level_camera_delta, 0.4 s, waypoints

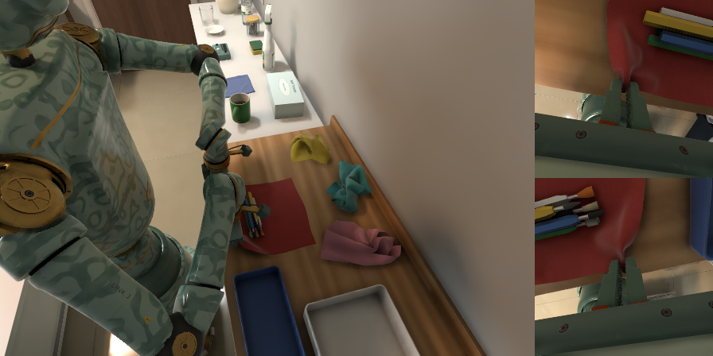R -98 718 391, -1 100 0, 23 0 -97, 7. L -141 720 558, -1 100 1, 23 1 -97, 8. Base. Camera 767, -1 77 64, 100 1 0

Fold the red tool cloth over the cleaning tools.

R513490497500500500501 L510488508 B500500500
